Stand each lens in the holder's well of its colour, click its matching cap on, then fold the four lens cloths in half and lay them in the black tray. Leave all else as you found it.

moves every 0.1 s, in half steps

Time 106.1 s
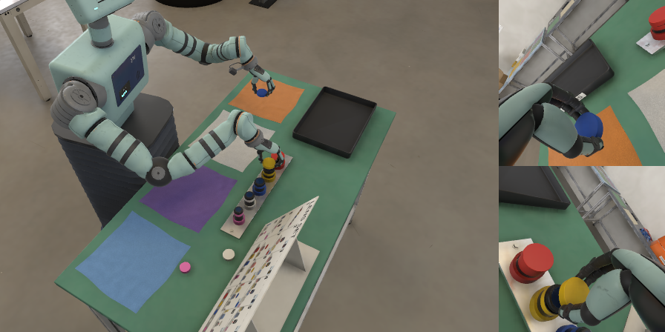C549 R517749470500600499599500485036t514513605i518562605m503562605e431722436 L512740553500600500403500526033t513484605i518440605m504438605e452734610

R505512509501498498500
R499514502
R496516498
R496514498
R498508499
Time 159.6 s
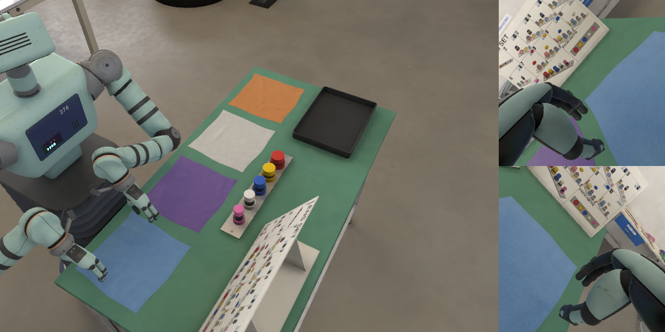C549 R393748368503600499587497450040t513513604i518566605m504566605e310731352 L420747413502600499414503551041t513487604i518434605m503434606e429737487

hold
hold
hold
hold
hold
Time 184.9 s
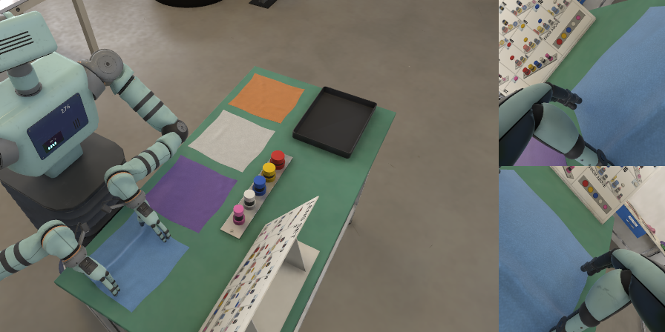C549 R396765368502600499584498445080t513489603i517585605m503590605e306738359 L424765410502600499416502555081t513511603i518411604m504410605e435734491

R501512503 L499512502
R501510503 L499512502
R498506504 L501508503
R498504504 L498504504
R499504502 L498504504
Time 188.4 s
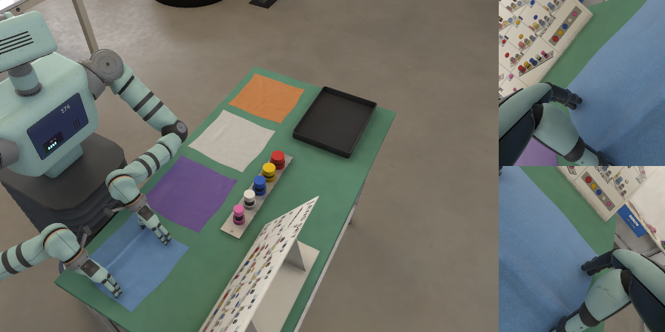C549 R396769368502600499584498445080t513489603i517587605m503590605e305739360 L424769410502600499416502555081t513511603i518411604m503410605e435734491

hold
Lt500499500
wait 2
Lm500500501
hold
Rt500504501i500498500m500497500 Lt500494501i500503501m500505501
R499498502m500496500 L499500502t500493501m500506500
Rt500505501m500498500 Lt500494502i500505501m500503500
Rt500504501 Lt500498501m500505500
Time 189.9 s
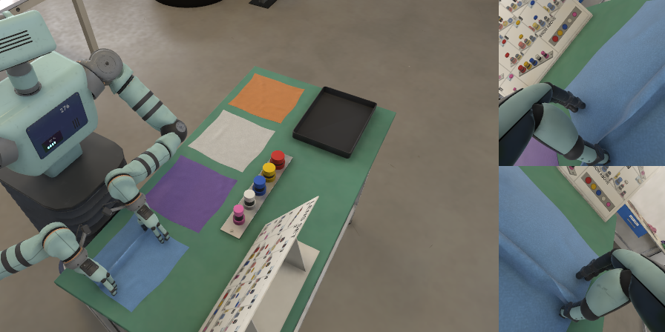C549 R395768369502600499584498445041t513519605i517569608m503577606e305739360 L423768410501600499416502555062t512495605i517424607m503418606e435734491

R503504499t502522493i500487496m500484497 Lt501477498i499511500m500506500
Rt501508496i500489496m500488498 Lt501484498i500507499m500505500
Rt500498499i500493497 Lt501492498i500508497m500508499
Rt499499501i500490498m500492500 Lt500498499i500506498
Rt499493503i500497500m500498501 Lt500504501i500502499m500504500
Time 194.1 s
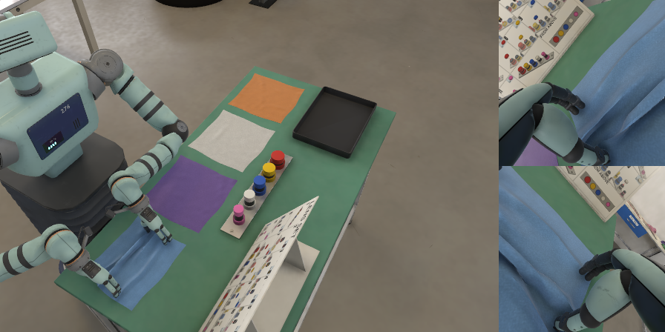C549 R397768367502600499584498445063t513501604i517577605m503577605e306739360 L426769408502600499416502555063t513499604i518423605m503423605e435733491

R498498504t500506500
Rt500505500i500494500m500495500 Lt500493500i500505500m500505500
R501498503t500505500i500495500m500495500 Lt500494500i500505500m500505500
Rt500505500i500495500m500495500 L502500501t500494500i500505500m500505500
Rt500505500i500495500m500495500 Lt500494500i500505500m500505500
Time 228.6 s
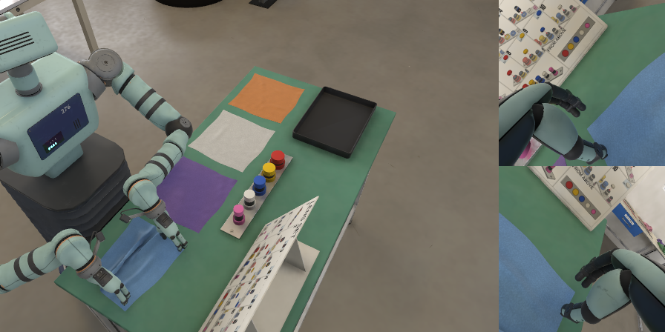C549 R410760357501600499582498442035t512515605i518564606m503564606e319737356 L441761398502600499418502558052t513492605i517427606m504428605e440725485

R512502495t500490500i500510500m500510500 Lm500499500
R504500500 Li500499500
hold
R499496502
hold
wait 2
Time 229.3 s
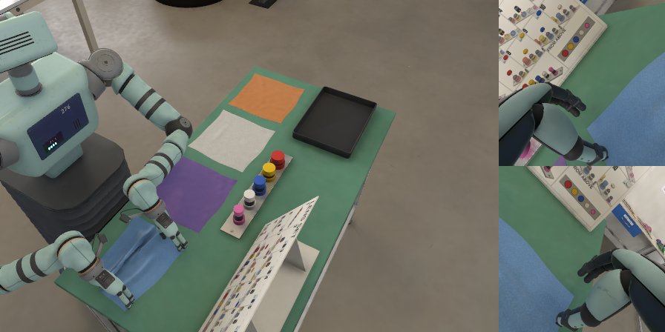C549 R411761356502600499582498442055t512506605i518574606m503573605e321737356 L441761398502600499418502558056t513495605i517427606m504426605e440725485

R498500504 L501502503
R498506504502500501500 L501506503
R498516504 L500514500502500501500
R496522505501500503500 L503522499
R496520503 L503522499501502503500
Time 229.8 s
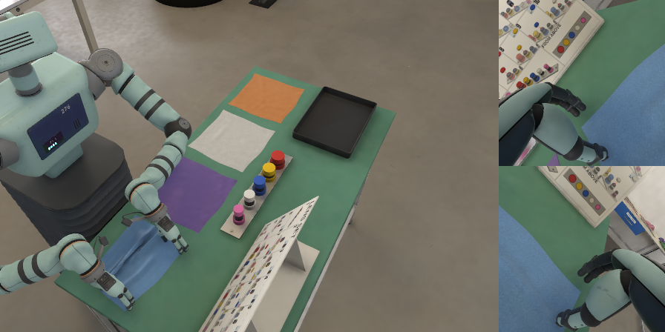C549 R411765357500600500581500442055t512506605i518574606m503573605e320738357 L441766398501600500419501558056t513495605i517427606m504426605e439726485

R498516504 L502516501
R498512504500502500500 L501512503
R498508504 L498508504
R499506502500500500500 L498504504
L499502502
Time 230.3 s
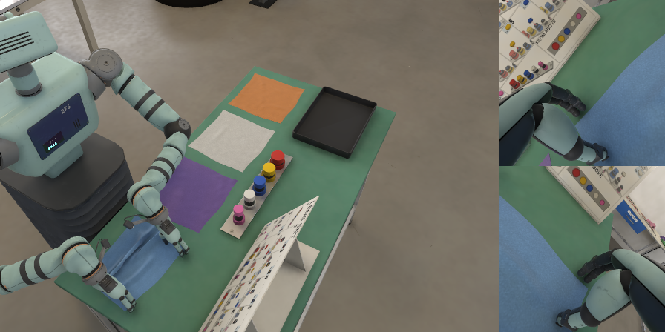C549 R411769357500600500581500442055t512506605i518574606m503573605e319739358 L441769398500600500419500559056t513495605i517427606m504427605e439726485

hold
R499498502
Rt500501500i500499500m500497500 Lt500499500i500502500m500503500
Rt500504500i500497500m500495500 Lt500497500i500504500m500505500
hold
Ri500497500m500495500 Li500504500m500505500
Rt500504500i500496500m500495500 Lt500496500i500504500m500505500
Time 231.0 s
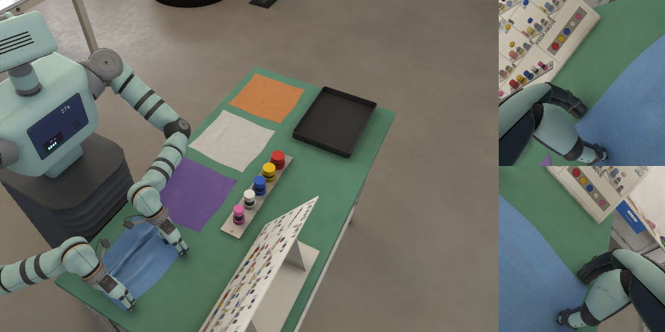C549 R410769357500600500581500442050t512507605i518571606m503570605e319739358 L441769398500600500419500559052t512495605i517430606m503430605e439726485

Rm500495500 Li500504500m500505500
Ri500496500m500495500 Lt501501500i500505500m500505500
Rt500504500i500495500m500495500 Li500505500m500505500
Ri500495500m500494500 Lm500505500
Ri500494500 Li500505500m500505500
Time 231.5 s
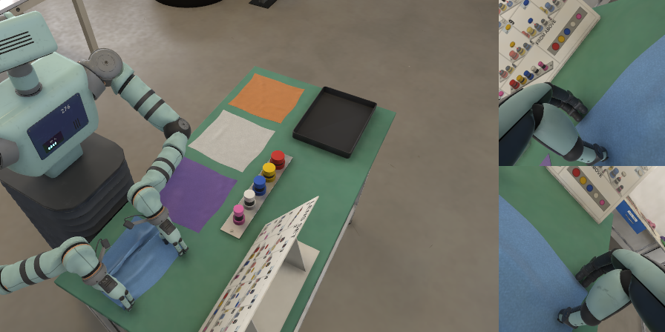C549 R410769357500600500581500442042t512510605i518565606m503564606e319739358 L442769398500600500419500559048t512495605i517433606m503437605e439726485

Rt500504500i500493500m500494500 Li500505500m500505500
Rt500505500m500494500 Li500505500m500505500
Ri500493500m500494500 Li500506500m500505500
Rt500505500i500492500m500494500 Lm500505500
Rt500506499i500492499m500494499 Li500507499m500505500
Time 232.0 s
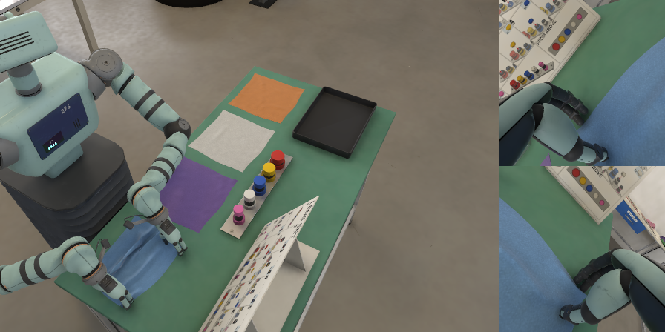C549 R411768357500600500581500442030t512514605i518559606m503555606e319739358 L442768398500600499419501559044t513496605i518434606m504444605e439726485

Rt500506500i500491499m500494500 Li500508499m500505500
Rt500506500i500491499m500494500 Lm500505500
Rt500505500m500495500 Li500506500m500505500
Rt500507500i500494500m500494500 L498502504i500505500m500506500
Rt500507500i500494500m500494500 Li500505500
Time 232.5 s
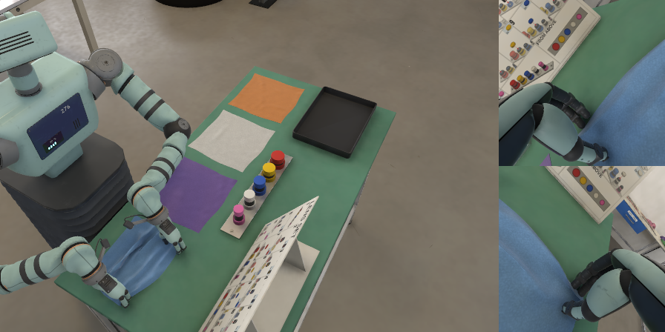C549 R410768357500600500581500442016t512519605i518548606m503547605e319739358 L442768398500600500419501559037t513495605i518443605m503449606e439726485

Rt500508500i500494500m500494500 Li500505500m500501500
Rt500503499i500494499m500494499 Li500505500m500500499
Ri500494498m500494499 Li500505500
Rt501509498i499497499m500498499 Li500506500
Rt501514498i499496499m501499499 Li500506500
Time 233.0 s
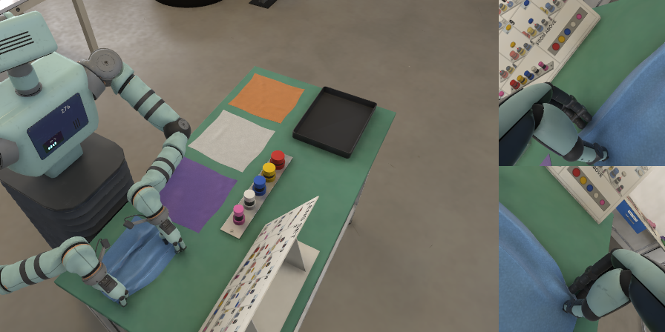C549 R410768357500600500581500442005t512521605i518540605m503539605e319739358 L442768398500600500419501559034t513495605i518449606m503449605e439726485

Rt501516497i499496499m501499499 L498502504i500507500
Li500509499
Rt501510497i500494498m500497499 Li500510498
Li500511497
Lt500495500i499508498m500501500
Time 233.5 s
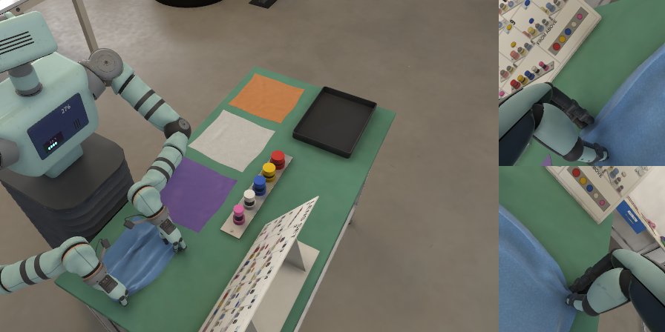C549 R411768357500600500581500442000t513528604i518540605m504539605e319739358 L442768398500600499419501558031t513495605i518455606m503449605e439726485

Rt500511497i499494497m500496498 Lt500490500i499508497m500503499
Lt500488499i499506497m500504498
Lt501487499i499506498m500505499
Lt501487498i500504498m500506499
Rm501497499 Lt501488499m500506500
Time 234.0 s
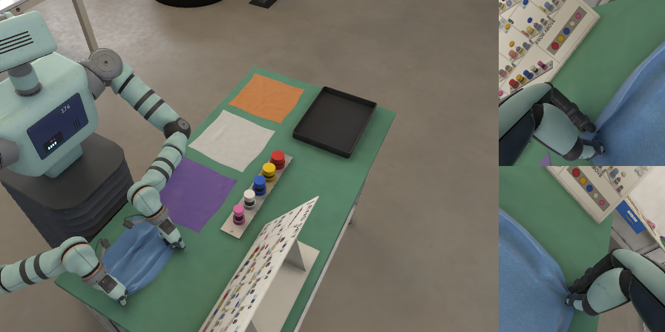C549 R410768357500600500581500442000t514528605i518539604m503538604e319739358 L441769398500600500419500559014t513487604i517467602m503455604e439727485

Rt500512497 Lt501489499m500505500
Lt500491499m500504500
Lt500491499m500504500
Ri498494497 Lt500491499
Lm500504499
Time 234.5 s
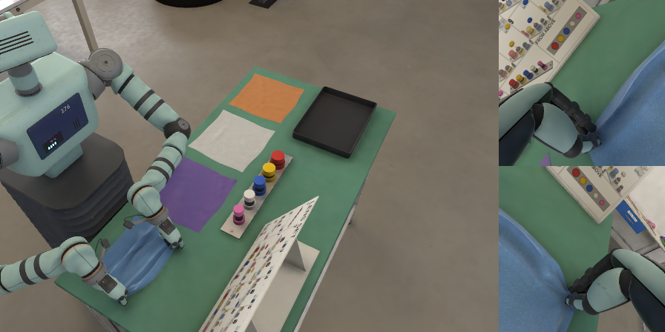C549 R410768357500600500581500442000t513528605i518539604m504538605e319739358 L441769398500600500419500559003t513480604i517467602m503461604e439727485

Rm500496498 Lt501492499i499500500m500504499
hold
hold
Lt500492498i500502499
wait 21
R499498502 L501498503
R499494502 L501494503
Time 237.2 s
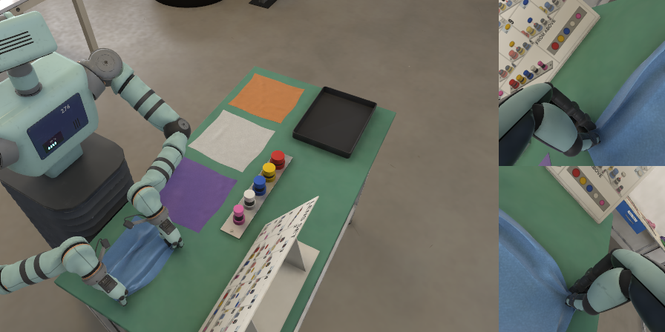C549 R410768357500600500581500442000t513528605i517539604m504538605e319739358 L441769398500600500419500559000t513478604i517466602m503464604e439727485

R499490502 L499490502
R501486503 L499486502
R501484503 L499484502
R498480504 L499482502
R499478502 L499478502499498497500
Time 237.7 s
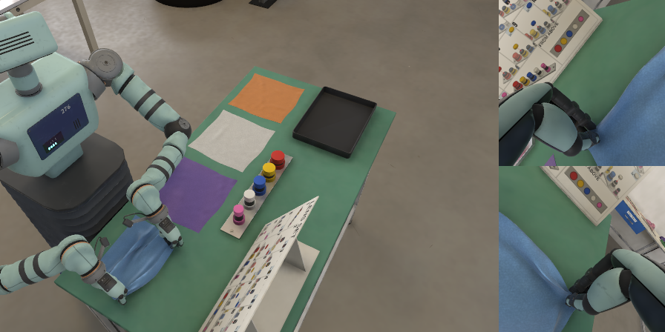C549 R410765357500600500581500442000t513528605i517539604m504538605e320738357 L442766398500600500419500559000t513477604i517466602m503464604e439726485

R502474501497498496500 L499474502497498496500e506488496
R502470501 L499470502497500496500
R502466501497500496500 L501466503497500496500
R504464502495498496500 L501466503497498496500
R504468502495498496500 L498468504497498496500
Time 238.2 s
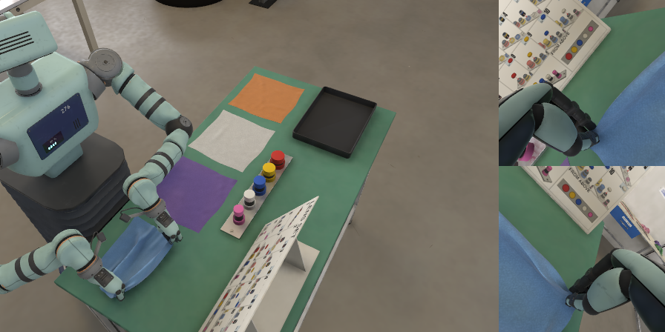C549 R411758356503600497582496443000t513528605i517539604m504538605e321736355 L442758398503600498418504557000t513477604i517466602m503464604e441723484

R501474503 L499474502497498496500
R499480502499500497500 L499480502
R500486500 L499486502499500497500
hold
hold
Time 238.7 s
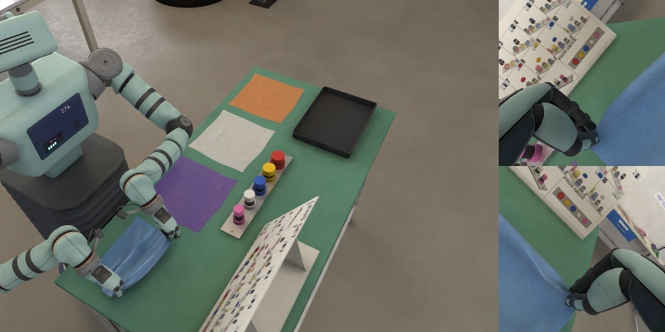C549 R412754356505600497582494443000t513528605i517539604m504538605e321735355 L442754397506600496418507557000t512477603i517466602m503464604e441723484

hold
hold
Lt501494499
hold
hold
hold
Lt501494499
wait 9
R501492503498500499500 L498492504498500499500
R503486504497500496500 L500486504496500498500
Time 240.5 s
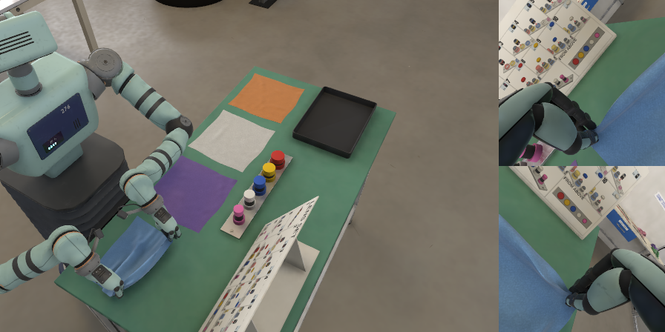C549 R412753356506600496582493443000t513528605i517539604m504538605e321735354 L442754397506600496418507557000t512475604i518465603m503464604e441723484

R505476504496498494500 L503476504495498496500
R507466503495498493500 L505466504495498493500
R509454504493498492500 L504454506494498490500
R511444505492498489500 L507444508493498488500e513484500
R513436504489498486500 L509436509492498485500e515480501
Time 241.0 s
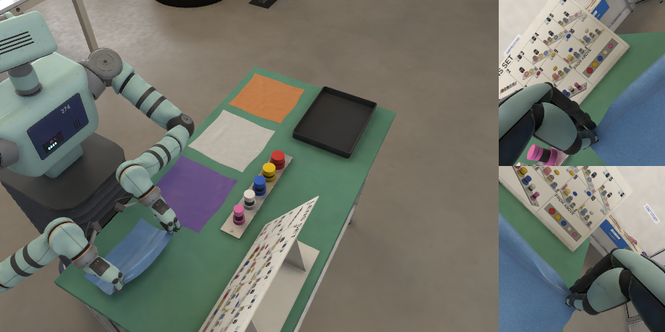C549 R414744356513599491582484445000t513528605i517539604m504538605e324734353 L444744398514599491418517555000t512475604i518465603m503464604e443721484

R514434507490498484500 L511434510490498484500e513482502
R517432511488498483500 L511432514488498483500e511484505
R517434515488498483500 L514434518488496483500e512486508
R520436519488498483500 L515438523490496484500e514484513
R524440523488496483500 L518440527490498484500
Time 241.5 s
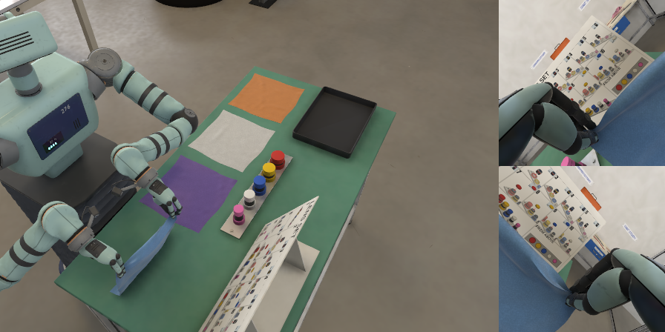C549 R420726359529594482579466449000t513528605i517539604m504538605e331731351 L448726402529594482421534550000t512475604i518465603m503464604e446716486

R526442528488496483500 L520440532488498483500
R525442532489498481500e542492500 L521442535488498483500
R525442535489498481500 L523446536489498481500
R527446535488498483500 L524448538489496481500
R528450538490498484500 L525450541490496484500e520478536
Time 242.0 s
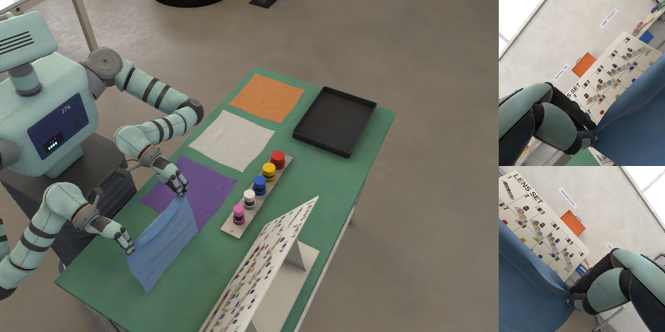C549 R428711367544585473573448456000t513528605i517539604m504538605e343729353 L454711410545585473427552544000t512475604i518465603m503464604e451713494

R531454542491498487500 L526454544493498488500e521474544
R531460546493498488500 L526462546494498490500e518478549
R532464549494498490500 L529466550494498490500e518478555
R532470549496498494500 L529472550495498491500
R531474546498498495500 L528476547
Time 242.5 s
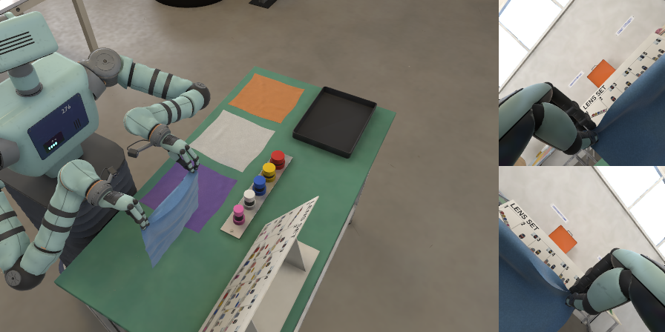C549 R437701379553579469568439460000t513528605i516539604m504538605e359728360 L462701423553578469432562540000t512475604i518465603m503464604e455707508

R524478538498498495500e538488518 L523480540497500496500
R516484530497498496500e528488511 L516484530497500496500
R510488520e518492509 L510488520499498497500
R506492510499500497500 L505492512
R502494505 L500494504
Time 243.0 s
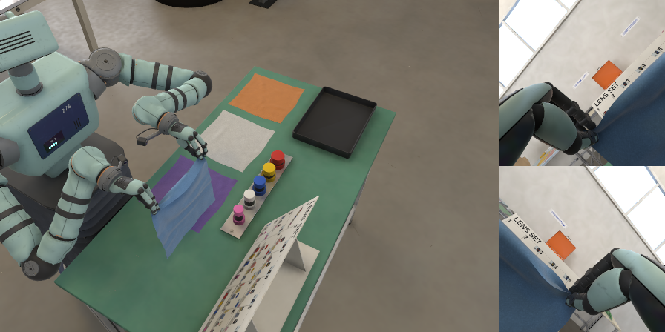C549 R442697386555577468567436462000t513528605i516539604m504538605e366726364 L467698431555577468433564538000t512475604i518465603m503464604e456704518

hold
hold
hold
hold
hold
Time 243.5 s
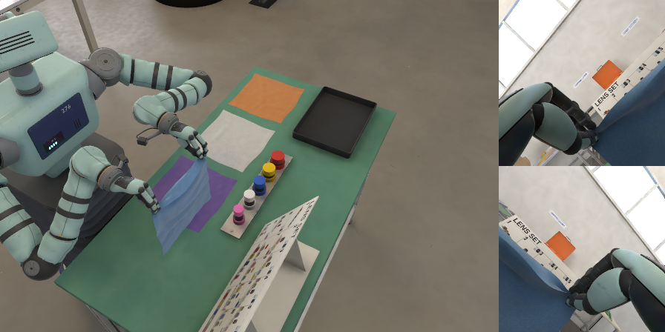C549 R442697386556577468566436462000t513528605i516539604m504538605e367726364 L467698431555577468433564538000t512475604i518465603m503464604e456704518

R495498497
hold
L496496498
hold
hold
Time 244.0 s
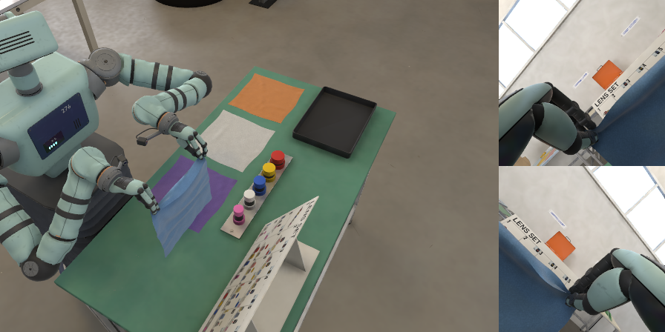C549 R442697386556577468566436462000t513528605i516539604m504538605e366726364 L467698430555577468433564538000t512475604i518465603m503464604e456704518

hold
hold
hold
hold
hold
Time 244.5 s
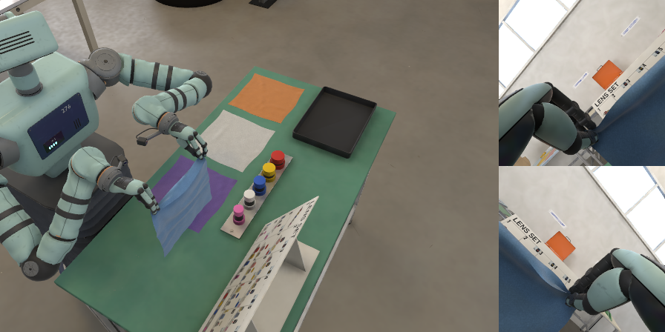C549 R442697386556577468566436462000t513528605i516539604m504538605e366726364 L467698430555577468433564538000t512475604i518465603m503464604e456704518

hold
hold
hold
hold
B500503500
B500509500
